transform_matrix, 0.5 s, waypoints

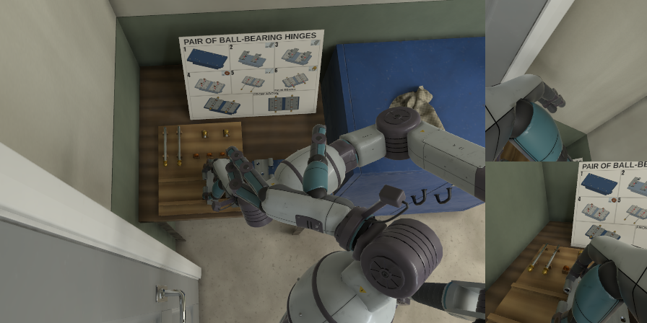R 802 -191 81, 51 19 -84, 34 -94 0, 35, tips 22 20 153, 21 96 155, 8 55 81. L 616 -146 707, 43 -82 -37, -85 -51 14, 119, tips 21 14 152, 30 -130 154, 6 -130 154. Base. Camera 602 88 1385, 8 -27 -96, -96 -29 0
right matrix: 0.788 0.342 0.512 0.802 0.285 -0.940 0.189 -0.191 0.545 -0.003 -0.838 0.081; gripper: 0.035; thumb: 0.022 0.020 0.153; index: 0.021 0.096 0.155; middle: 0.008 0.055 0.081
left matrix: 0.306 -0.849 0.432 0.616 -0.249 -0.509 -0.824 -0.146 0.919 0.145 -0.367 0.707; gripper: 0.119; thumb: 0.021 0.014 0.152; index: 0.030 -0.130 0.154; middle: 0.006 -0.130 0.154
base: 0.000 0.000 0.000

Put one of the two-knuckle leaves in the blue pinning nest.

right matrix: 0.791 0.335 0.513 0.721 0.284 -0.942 0.177 -0.221 0.542 0.006 -0.840 0.124; gripper: 0.020; thumb: 0.024 0.043 0.149; index: 0.024 0.074 0.151; middle: 0.009 0.056 0.079
left matrix: 0.312 -0.846 0.432 0.616 -0.249 -0.512 -0.822 -0.146 0.917 0.149 -0.370 0.707; thumb: 0.021 0.013 0.152
